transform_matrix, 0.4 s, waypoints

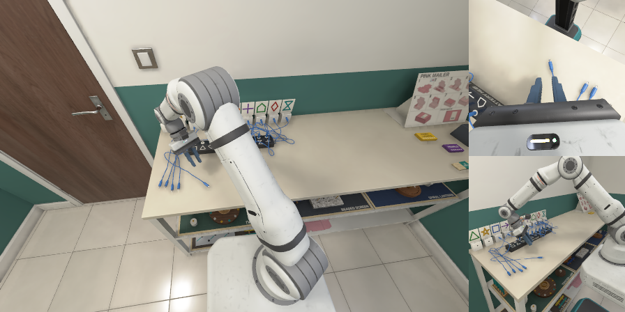R 467 265 113, -38 -35 -86, -61 79 -5, 19. Base. Camera 0 143 687, 64 -6 -76, -9 -100 0
matrix: -0.695 -0.612 -0.378 0.467 -0.505 0.789 -0.351 0.265 0.513 -0.053 -0.857 0.113; gripper: 0.019
base: 0.000 0.000 0.000

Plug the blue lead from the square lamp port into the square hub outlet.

matrix: -0.554 -0.695 -0.457 0.443 -0.531 0.719 -0.450 0.259 0.641 -0.007 -0.767 0.052
